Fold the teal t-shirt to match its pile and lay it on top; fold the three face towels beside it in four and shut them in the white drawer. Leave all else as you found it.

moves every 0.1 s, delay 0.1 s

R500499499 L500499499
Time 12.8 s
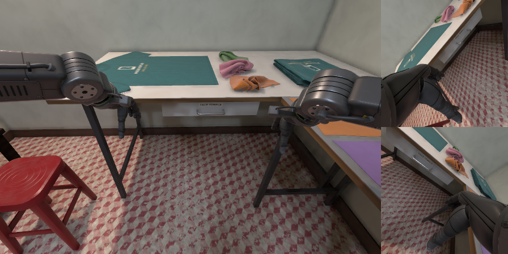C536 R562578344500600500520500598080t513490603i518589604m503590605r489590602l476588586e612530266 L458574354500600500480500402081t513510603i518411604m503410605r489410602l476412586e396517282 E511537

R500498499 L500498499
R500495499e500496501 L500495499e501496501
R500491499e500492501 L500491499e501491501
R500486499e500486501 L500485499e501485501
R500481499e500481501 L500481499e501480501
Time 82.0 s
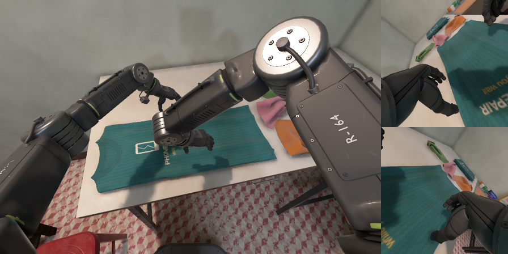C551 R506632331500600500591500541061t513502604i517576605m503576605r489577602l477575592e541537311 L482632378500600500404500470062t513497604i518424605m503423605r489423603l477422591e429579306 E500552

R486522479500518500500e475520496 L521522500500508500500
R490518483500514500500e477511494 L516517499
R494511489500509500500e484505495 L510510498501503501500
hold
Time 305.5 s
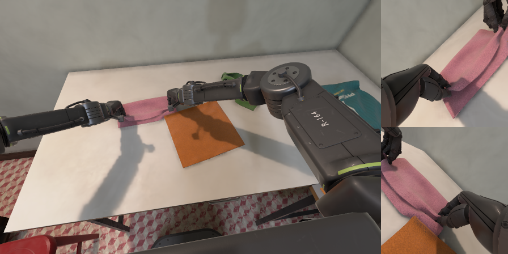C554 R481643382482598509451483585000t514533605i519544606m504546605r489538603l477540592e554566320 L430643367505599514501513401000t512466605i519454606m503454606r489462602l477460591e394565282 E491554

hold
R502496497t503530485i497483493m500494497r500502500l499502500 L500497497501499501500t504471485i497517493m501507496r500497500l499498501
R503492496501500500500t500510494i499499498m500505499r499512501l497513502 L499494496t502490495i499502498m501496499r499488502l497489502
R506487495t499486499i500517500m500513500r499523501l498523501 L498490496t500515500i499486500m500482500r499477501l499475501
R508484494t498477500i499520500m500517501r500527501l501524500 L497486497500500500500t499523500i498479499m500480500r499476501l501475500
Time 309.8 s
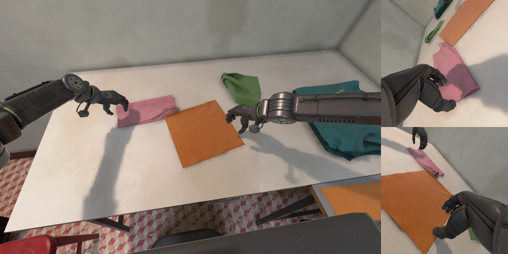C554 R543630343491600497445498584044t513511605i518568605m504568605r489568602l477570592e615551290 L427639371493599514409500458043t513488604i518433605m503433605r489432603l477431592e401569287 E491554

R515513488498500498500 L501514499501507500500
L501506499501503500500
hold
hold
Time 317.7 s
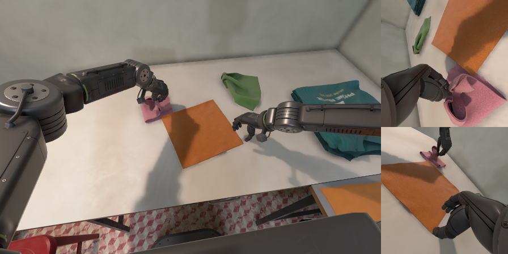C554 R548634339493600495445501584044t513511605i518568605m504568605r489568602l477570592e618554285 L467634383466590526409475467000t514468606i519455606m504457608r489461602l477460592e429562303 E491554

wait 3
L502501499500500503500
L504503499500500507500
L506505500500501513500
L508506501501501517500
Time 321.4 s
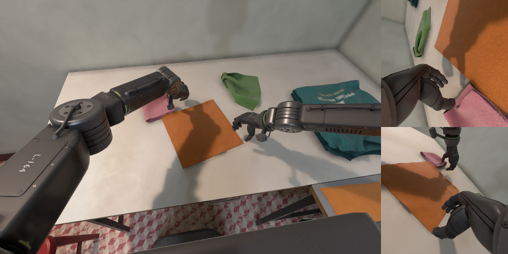C554 R548634339493600495445501584044t513511605i518568605m504568605r489568602l477570592e618553285 L486638388459584535413476456036t513485605i518437605m503437605r490436602l477435591e446573303 E491554

L508475488499491491500
L506475487498492493500
L504479488498493494500
L502486492
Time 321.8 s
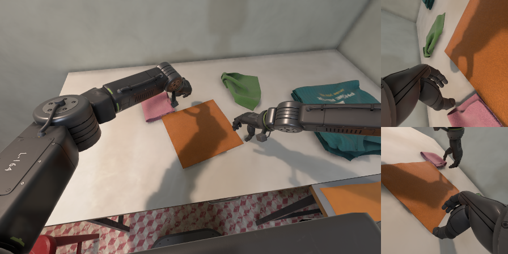C554 R548634339493600495445501584044t513511605i518568605m504568605r489568602l477570592e618553285 L490631385465588531415484449036t513485605i518437605m503437605r490436602l477435591e440570303 E491554

hold
hold
hold
hold
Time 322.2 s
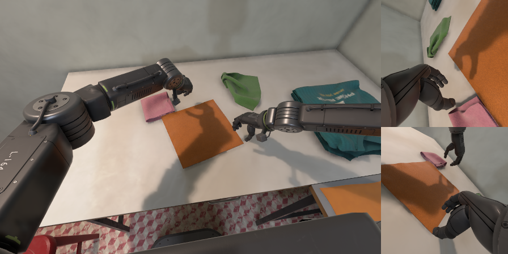C554 R548634339493600495445501584044t513511605i518568605m504568605r489568602l477570592e618553285 L491628383466590529417486446036t513485605i518437605m503437605r490436602l477435591e438569303 E491554

hold
hold
hold
L499500498
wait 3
Rt500501500r500499500l500499500 L499497494500497499500t500502500i500497500m500497500r500498500l500497500
Ri500499500m500499500 L499495489499494497500t500503500r500497500
L500493481499490495500i500497500m500497500l500497500
L500493476498487493500e482497497
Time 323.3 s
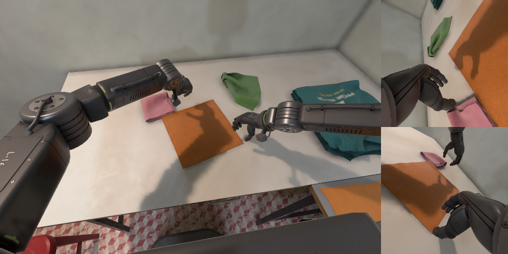C554 R548634339493600495445501584043t513512605i518568605m504568605r489568602l477569592e618553285 L491627381467590527419487443040t513487605i518434605m503434605r490434602l477432591e436569303 E491554

R499499498501500500500 L500493472498485492500
L500493470498484492500
L501494469498484492500
L502495469498484492500
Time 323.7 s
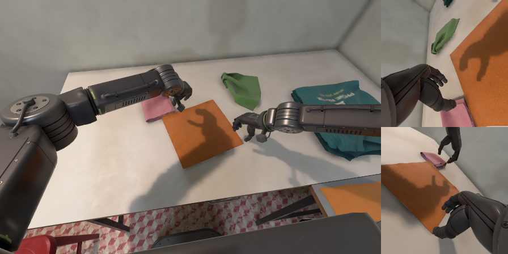C554 R548634339493600495445500584042t513512605i518567605m504567605r489568602l477569592e618554285 L491625372471594520429493430042t513488605i518434605m503433605r490433602l477431591e429569302 E491554

R499500499 L501496469498484492500
L501497469498484492500
R499500499 L501498469498484492500
L501498468498484492500
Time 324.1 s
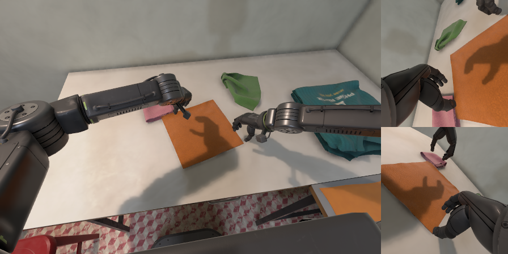C554 R548634339493600495445500584042t513512605i518567605m504567605r489568602l477569592e618554285 L492624361477596513443497418042t513488605i518433605m503433605r490433602l477431591e424571300 E491554

R499500499 L502499468498484492500e491507494
L502499467498484492500e493506495
R499500499 L502499467497484492500e494502497
L502500466497484493500e495498499
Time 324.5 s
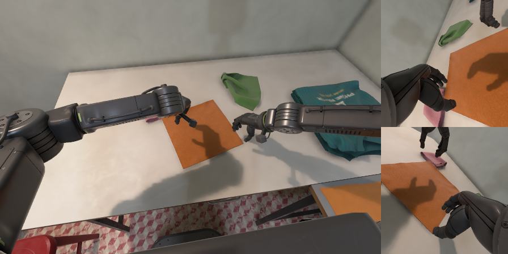C554 R548635339493600495445500584042t513512605i518567605m504567605r489568602l477569592e618554285 L493624350484598507460500409042t513488605i518433605m503433605r490433602l477431591e420574297 E491554

R499500499 L503501464497483492500e496493501
R499501499 L503503461497482491500e497490502
L503506458497480490500e498491502
R499501499 L503509457498480490500e502489504
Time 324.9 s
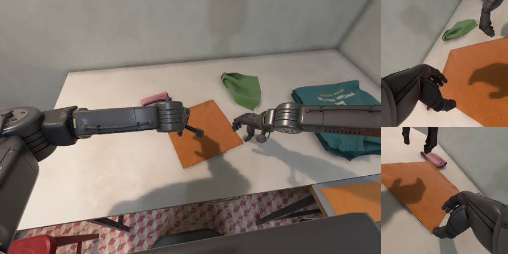C554 R548635339493600495445500584042t513512605i518567605m504567605r489568602l477569592e618554285 L494625338493600502479500402042t513488605i518433605m503433605r490433602l477431591e418572297 E491554

R499501499 L504512458498481490500e507481508
R499502499 L504514461499483491500e512476511
R499502499 L502517467499485493500e516475512
R499504499 L501520473500489494500e517482510
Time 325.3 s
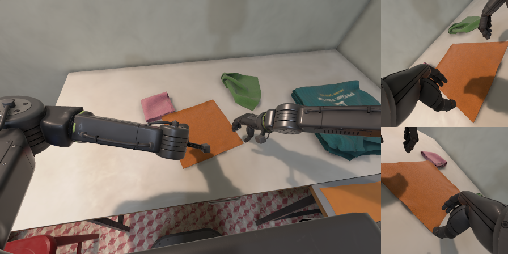C554 R548636339493600495445500584042t513512605i518567605m504567605r489568602l477569592e617554286 L496629325505600500501500400042t513488605i518433605m503433605r490433602l477431591e420567299 E491554

R499510498 L501525480500493496500e519487509
R499517498 L501531486e518499506
R499522499 L501532492e514508503
R499522499 L500530495
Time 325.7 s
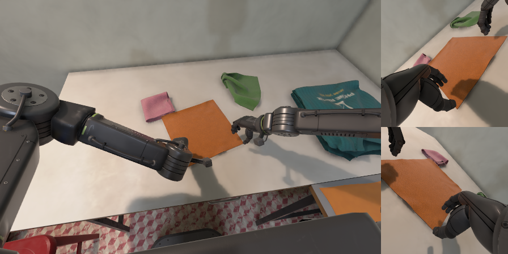C554 R547640339493600495445500584042t513512605i518567605m504567605r489568602l477569592e617556287 L497638318509600501509500400042t513488605i518433605m503433605r490433602l477431591e426563302 E491554

R499516499 L500520498
hold
hold
hold
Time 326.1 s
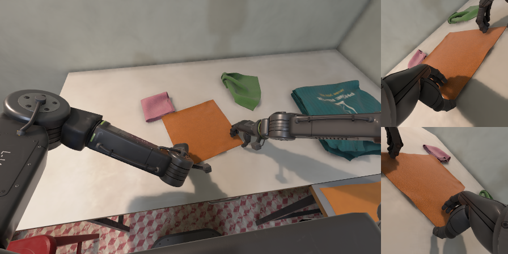C554 R547645339493600495445500584042t513512605i518567605m504567605r489568602l477569592e615559288 L497645318509600501509500400042t513488605i518433605m503433605r490433602l477431591e428567302 E491554

hold
L499500499
R499500499 L499501499
R499501499 L499502499
L500503499
R499501499 L500503499
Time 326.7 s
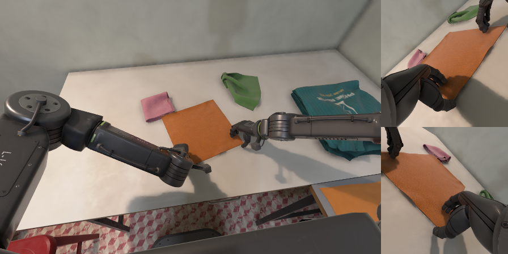C554 R547645339493600495445500584042t513512605i518567605m504567605r489568602l477569592e615559288 L497645318509600501509500400042t513488605i518433605m503433605r490433602l477431591e428567302 E491554

L500503499
R499501499
R499501499 L499503499
R499501499
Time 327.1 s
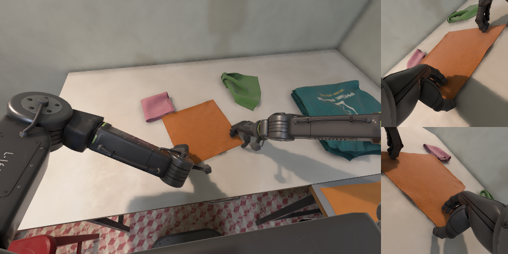C554 R547646339493600495445500584042t513512605i518567605m504567605r489568602l477569592e615559289 L497646318509600501509500400042t513488605i518433605m503433605r490433602l477431591e428568302 E491554

hold
hold
Rt500505500i500495500m500495500r500495500l500496500 Lt500494500i500505500m500504501r500505500l500506500
hold
Ri500495500m500495500r500495500l500496500 Lt500494500i500505500m500504501r500505500l500506500
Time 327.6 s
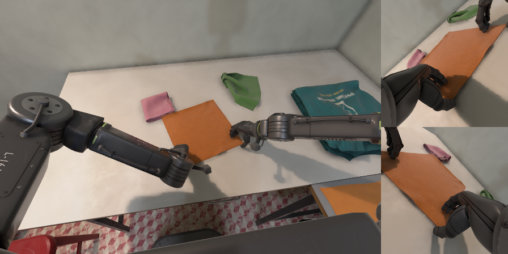C554 R547646340493600496445500584038t513514605i518565605m504565605r489565602l477567592e615560289 L497646318509600501509501400038t513485605i518436605m503435605r490435602l477434591e428568302 E491554

Rt500504500i500495500m500495500r500495500l500496500 L500502498t500495500i500505500m500505500r500505500l500506500
Rt500504500i500495500m500495500r500495500l500496500 Lt500495500i500505500m500505500r500505500l500506500
R499501498t500504500i500495500m500495500r500495500l500496500 Lt500495500i500506500r500505500l500505500
Rt500504500i500495500m500495500r500495500l500496500 Lt500495500i500506500m500504501r500505500l500505500
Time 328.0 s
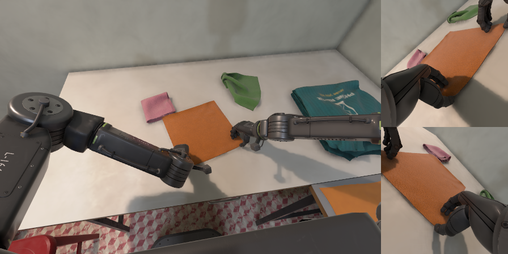C554 R547646339493600496445500584027t513519605i518559605m504559605r489559602l477562592e615560289 L497646318509600501509501400026t513479605i518441606m503440605r490442602l477442591e429568302 E491554

R499502499t500504500i500495500m500495500r500495500l500496500 L499501498t500495500i500506500m500504501r500505500l500505500
Rt500505500i500495500m500496500r500495500l500495500 Lt500495500i500507500m500504501r500505500l500505500
Rt500505500i500494500m500496501r500495500l500495500 L499502498t500495499i500507499m500504500r500505500l500504500
R500501499500500500500t500505500i500494500m500496501r500495500l500495500 Lt500495499i500508499m500505500r500505500l500504500
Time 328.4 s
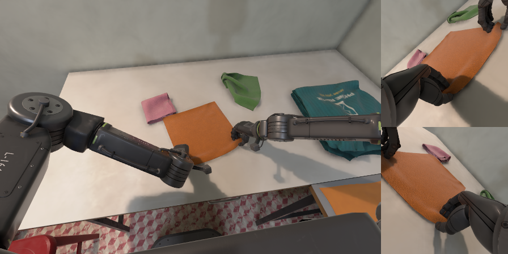C554 R547646340493600496445500584016t513524605i518553606m504553605r489553602l477556592e615560289 L497646318509600501509501400015t513473605i518447606m504445605r490448602l477448592e429568302 E491554

Rt499505500i500494500m500496501r500495500l500495500 Lt500495499i500507499r500505500l500505500
R501502498t499505500i500493500m500495500r500495500l500495500 Lt499496500i499506499m500504500r500505500
Rt500505499i500493499m500495500r500495500l500495500 Li499507499m500504500r500505500l500505500
Rt500506499i500492498m500495500r500495500l500495500 Lt499495500r500505500l500505500
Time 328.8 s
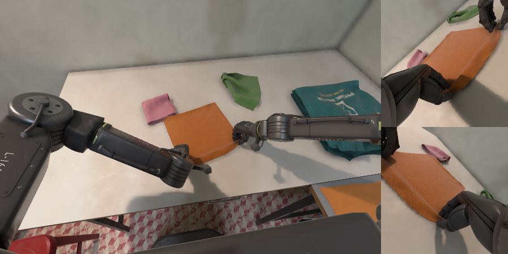C554 R547646339493600496445499584005t513529605i518546606m504547605r489546602l477550592e615560289 L498646318509600501509500400007t513470605i518452606m504449605r490454602l477453592e429568302 E491554

Rt500506500i500493498m499495500r500495500l500495500 L499502499t500494500i500507499m500504501r500505500l500505500
Rt500503500m499497500r500495500l500494500 Lt500493499i500507498r500505500l500505500
Rt501510497i499494498m500498499r500495500l500494500 Lt500494499i500503499m499500500r500503500l500502500
Rt502523491i498487495m501494497 Lt501483494i499510496m500503498
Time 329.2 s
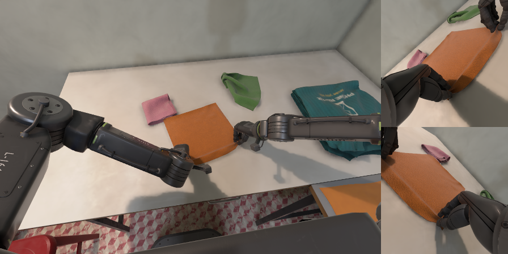C554 R547646339493600496445499584002t512529606i519543606m503544606r489540602l477543592e615560289 L498646318509600501509500400004t513469606i518455606m504452606r490460603l477459592e429568302 E491554

Rt504533484i497482492m501491496 Lt502473488i498516494m500506497
Rt504535482i496481490m501490495 Lt504466481i497521490m500509496
Ri495482491 Lt504467482
hold
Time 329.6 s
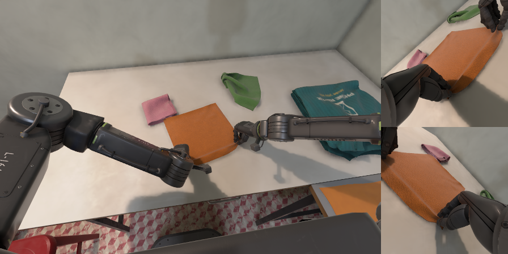C554 R547646339493600496445500584000t513530605i519543606m505544605r489538602l477540592e615560289 L498646318509600501509500400000t514467605i519455606m503455604r490461602l477459592e429568302 E491554

hold
hold
Lm501505498
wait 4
R499495502 L498495501
R498487505 L497488504
R496477510 L494478509
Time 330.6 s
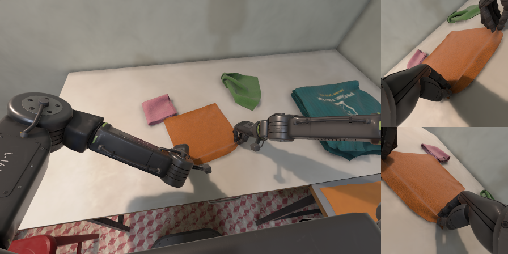C554 R547646340493600496445500584000t513530605i519543606m507544605r489538602l477540592e615560289 L497646318509600501509500400000t514466605i519454607m503456604r490461602l477459592e428568302 E491554

R494470514500500500500 L492470513499500501500i496521490e492470503
R492468517 L490468516e494461504
R491470520 L489470520e495460503
R490473524 L488474523
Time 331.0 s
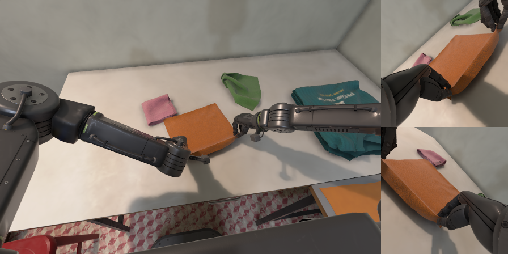C554 R545638344493600495445500584000t513530605i519543606m507544605r489538602l477540592e615555290 L495638322508600500509499400000t514466605i519454607m503456604r490461602l477459592e426560303 E491554

R488476527499500500500e486492517 L487476527499500500500
R485478530498500499500 L485478530498500500500
R484481533498500498500 L484481533498500500500
R483484534498500498500e485494518 L483485534497500499500e486493495
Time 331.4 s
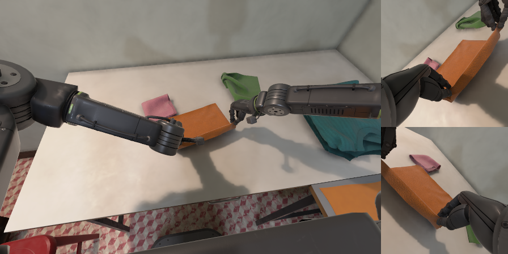C554 R542630353493600494445501584000t513530605i519543606m507544605r489538602l477540592e611551295 L492630331508600499509498400000t514466605i519454607m503456604r490461602l477459592e423550302 E491554

R483488534498500498500 L484488534497500499500
R484493533497500498500 L484494533496499499500
R485499531497500498500 L485499531496500500500
R486505530497500497500 L485506530496500500500
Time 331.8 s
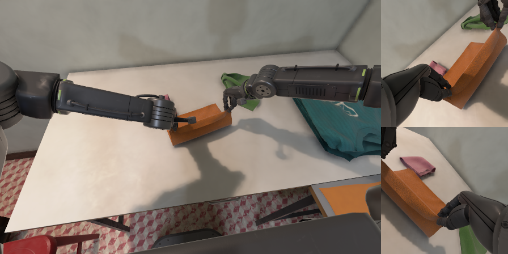C554 R537626364495599491445505584000t513530605i519543606m507544605r489538602l477540592e603551303 L487626342509599495509494401000t514466605i519454607m503456604r490461602l477459592e419548301 E491554

R486511529497500497500e464500526 L485511529496500500500
R486517528496500497500 L485517528495500499500
R486522528496500497500 L485522528494500499500e510514504
R487527527495500496500 L486527527494500499500
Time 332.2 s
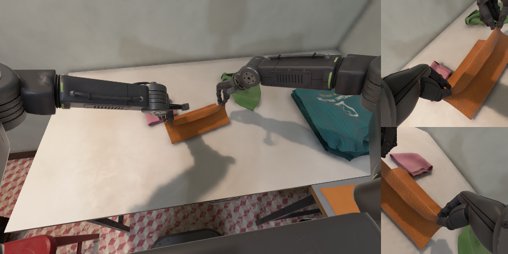C554 R532629374498599486445511583000t513530605i519543606m507544605r489538602l477540592e592551311 L482628352509599489509488401000t514466605i519454607m503456604r490461602l477459592e419550301 E491554

R488532525495500496500 L487531526494500500500
R490530521496500496500 L489530522495500500500
R492526515497500497500 L491526516496500500500
R495516508 L494516509
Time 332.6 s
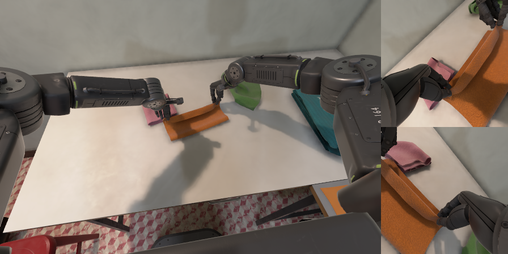C554 R528638383502598479446519582000t513531605i519543606m507544605r489538602l477540592e578560317 L478637361510598482509481402000t514466605i519454607m503456604r490461602l477459592e424556302 E491554

L497508503499500500500
R500502500
L499501498
hold
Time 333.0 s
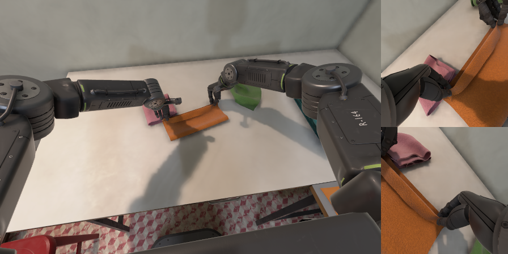C554 R527642386504597478446521582000t513531605i519543606m507544605r489538602l477540592e573564318 L477641364510597479509478403000t514466605i519454607m503456604r490461602l477459592e426559302 E491554

hold
R501499496498500498500 L500500497498500500500
R502499494497500497500 L501499495496500500500
R503498493496500497500 L502499493495500499500
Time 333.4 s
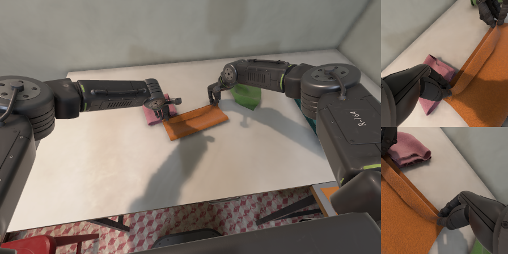C554 R527642385505597477446522582000t513531605i519543606m507544605r489538602l477540592e573564318 L477641364510597478509477403000t514466605i519454607m503456604r490461602l477459592e426559302 E491554

R503498493495500497500 L502499493495500499500
R503499492495500496500 L503499493495500499500
R503499493495500496500 L503499493495500499500
R502499494 L502499494
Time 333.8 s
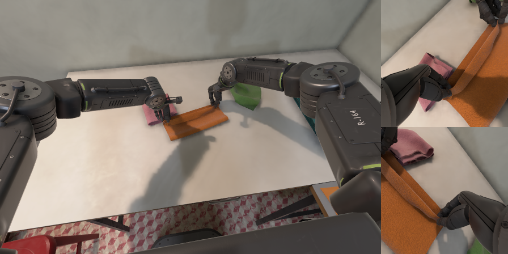C554 R528642383508596472447528580000t513531605i519543606m507544605r489538602l477540592e572563318 L478641362511596473509472404000t514466605i519454607m503456604r490461602l477459592e426560302 E491554

L500499496498500500500
hold
hold
hold
R500495500501500501500t503530485i497484492m498492496r500503500l499502500 L499495500501500500500t503472485i497518492m501503498r500498500l499498500
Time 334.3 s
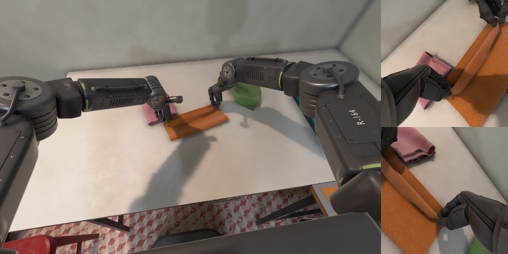C554 R529642382510595469448531579000t513531605i519543606m507544605r489538602l477540592e571563318 L479641361512595470509469405000t514466605i519454607m503455604r490461602l477459592e426560302 E491554

R499490502503500502500t501512495i498499499m497503499r499511501l497511501 L499489501503500501500t501490494i498504497m500494500r499491501l498491501e499492500
R498484506506500503500t500491499i499517501m497516501r499525502l498521501 L497483504506500501500t500511499i499489500m500486501r499483501l499482501e498488501
R496481509508498503500t500482499i500521499m498521500r500525501l500521500 L494480507508500501500t500519500i499488499r500482500l500481500e494486499
R496480509510497503500t500479500i500520498r501516499 L492480507509500501500t500522501i499485499m500487501e492486498
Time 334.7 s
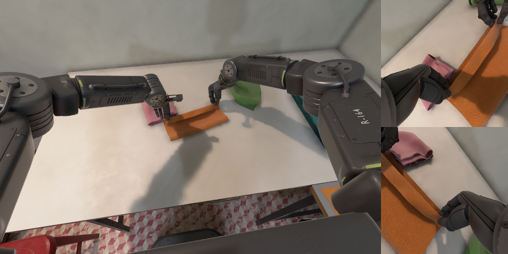C554 R528639384508596473447527581010t513529604i518552606m504554606r488555604l475555593e573562318 L478638362511596474509473404009t513469603i518448606m503446605r489449603l475446593e426558302 E491554

R496481508510496503500t500488500i500510499r501506498l501507499 L490480506510500501500t499512500i500490499r501493499l501493499
R498482504509495503500m500502500l501505499 L490481502509501500500t500504500i500495500m500496500r500495499l501496499
R499484501508494502500 L490482499508501500500l501497500
R501485498508494502500 L489483497507501500500
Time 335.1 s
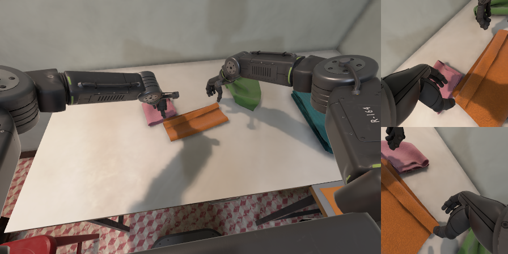C554 R527634387506599484442516580040t513513604i518566605m503566605r489565602l477567592e576559318 L475632364510598485509484402036t513485604i517436605m503437605r489438602l477436592e422553302 E491554

R502485497508493502500 L488483496507502500500r500499500
R502486495507492502500e513493496 L487483495507503499500
R503486494507491502500 L486484493506503499500
R504487492506490501500 L484485492506504499500
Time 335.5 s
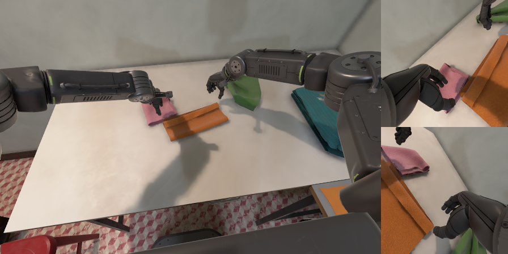C554 R528629387504600494435508576040t513513604i518566605m503566605r489565602l477568592e581556316 L471626364510599493506492401036t513485604i517436606m503437605r489437602l477434592e416549299 E491554

R505488491506489501500 L483485491505504498500e479490488
R506490489505489501500 L482486490504505498500
R507491488505488501500 L482487489503505498500
R507493488503490500500 L484490489502505498500
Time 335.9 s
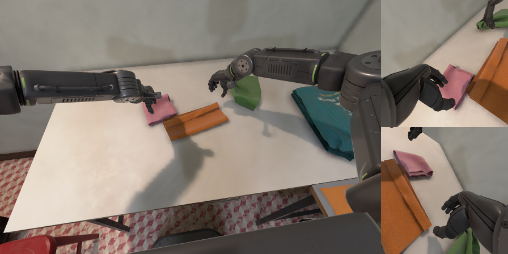C554 R530625384503600501426502568040t513513604i518566605m503566605r489565602l477568592e587554314 L466622361512599498501498400036t513485604i517436606m503437605r489437602l477434592e408546295 E491554

R506495489502491500500 L487492491502504498500
R504497492
hold
L499499498
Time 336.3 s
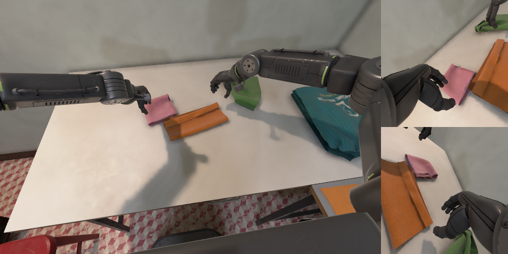C554 R532624382503600504420500560040t513513604i518566605m503566605r489565602l477568592e591555311 L462619359514599500497500400036t513485604i517436606m503437605r489437602l477434592e402545291 E491554

hold
hold
R497499497502503503500
R495500495503506507500
R492501492505510511500
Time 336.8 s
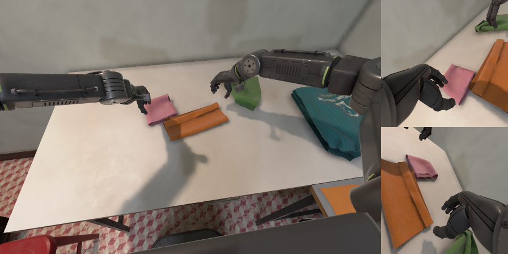C554 R531624381502600504421499561040t513513604i518566605m503566605r489565602l477568592e592555311 L462619359514599499497500400036t513485604i517436606m503437605r489437602l477434592e402545290 E491554

R489503490506513514500
R488505490507514515500
R486507489507512515500
R486509489507510514500
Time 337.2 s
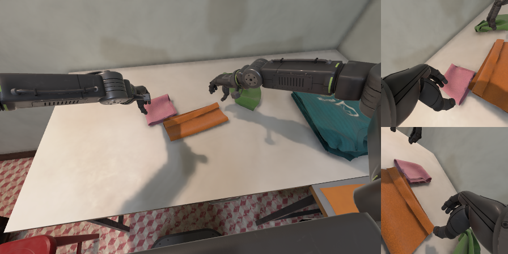C554 R528625380490599512431485571040t513513604i518566605m503566605r489565602l477568592e595555309 L462619359514599499497500400036t513485604i517436606m503437605r489437602l477434592e402545290 E491554

R488510491507509513500
R491511494506508510500
R493513496506507508500
R494514497505506506500
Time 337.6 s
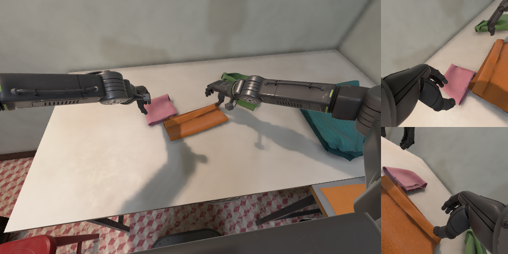C554 R523629377477595521442470576040t513513604i518566605m503565605r489565602l477568592e599567304 L462619359514599499497500400036t513485604i517436606m503437605r489437602l477434592e402545290 E491554

R495516497504505505500
R497520498
R498523499
R498523501
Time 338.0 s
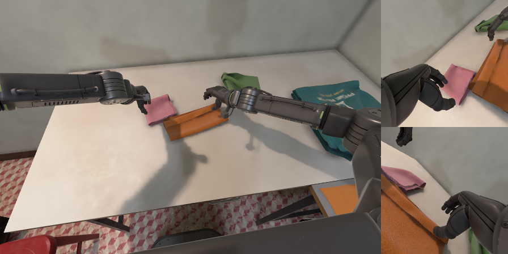C554 R522634377473593526449463578040t513513604i518566605m503565605r489565602l477568592e599578300 L462619359514599499497500400036t513485604i517436606m503437605r489437602l477434592e402545290 E491554

R498521501
R499514501
hold
hold
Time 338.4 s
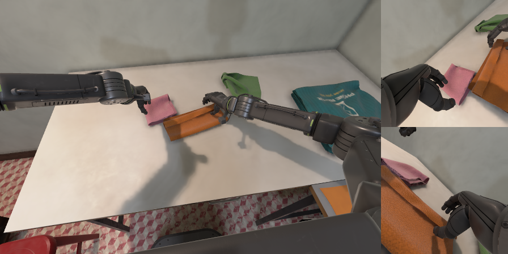C554 R521641377473592527449463578040t513513604i518566605m503565605r489565602l477568592e596583300 L462619359514599499497500400036t513485604i517436606m503437605r489437602l477434592e402545290 E491554

hold
hold
R498500502
R497500505
R495500509
